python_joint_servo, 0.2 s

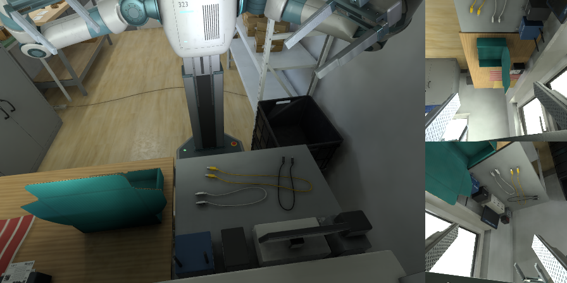R joints -6 75 61 133 -56 89 2, 363 -368 570, 48 60 -64, -75 66 6, 128. L joints 69 52 -33 104 -63 88 -25, 566 210 549, 8 -79 -61, 99 14 -5, 128. Torso joints 804. Base. Camera 1012 -54 788, -67 5 -74, 13 99 -5
right.servo_j([-0.102, 1.305, 1.060, 2.328, -0.977, 1.546, 0.043])
right.gripper.move(0.128)
left.servo_j([1.202, 0.910, -0.568, 1.823, -1.107, 1.529, -0.437])
left.gripper.move(0.128)
torso.move(0.804)
base.move(0.000, 0.000, 0.000)

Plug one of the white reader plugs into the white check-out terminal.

right.servo_j([-0.114, 1.313, 0.919, 2.329, -0.866, 1.356, 0.002])
right.gripper.move(0.088)
left.servo_j([1.043, 0.928, -0.528, 1.834, -0.969, 1.395, -0.326])
left.gripper.move(0.088)
